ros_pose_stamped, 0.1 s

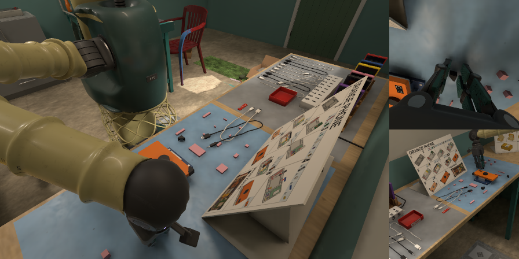R 756 -393 27, -26 0 -97, 0 -100 1, 24. Base. Camera 947 -449 480, -53 52 -67, 70 71 -1
pose: {position: {x: 0.7555, y: -0.3930, z: 0.0272}, orientation: {x: 0.991, y: -0.001, z: -0.131, w: 0.002}}
gripper: {position: 0.0240}
base: {forward: 0.0000, left: 0.0000, turn_left: 0.000}

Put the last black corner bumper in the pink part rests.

pose: {position: {x: 0.7549, y: -0.3919, z: 0.0346}, orientation: {x: 0.991, y: -0.002, z: -0.131, w: 0.003}}
